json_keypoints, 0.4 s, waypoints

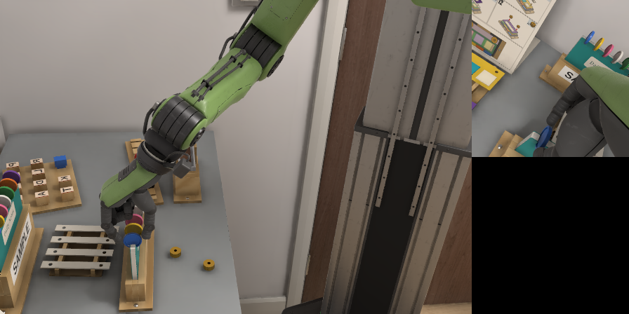R 477 -402 148, 0 11 -99, 50 -86 -9, 20, tips 15 22 124, 15 69 125, 7 44 65, -10 42 59. Base. Camera 1094 18 787, -78 -30 -54, -38 92 5
{"arm": {"points": [476.4, -415.9, 266.8, 466.8, -385.5, 149.4, 486.8, -419.5, 145.7], "thumb": [15.3, 22.1, 124.1], "index": [15.0, 69.1, 125.4], "middle": [6.8, 44.4, 65.3], "ring": [-9.9, 41.5, 58.9]}, "base": [0.0, 0.0, 0.000]}

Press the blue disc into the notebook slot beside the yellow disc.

{"arm": {"points": [476.7, -415.1, 272.7, 466.8, -384.1, 155.4, 487.6, -419.5, 151.5], "thumb": [15.2, 22.2, 124.2], "index": [15.0, 72.1, 125.4], "middle": [5.8, 44.0, 72.0], "ring": [-9.9, 40.5, 63.9]}, "base": [-0.1, 0.0, 0.000]}
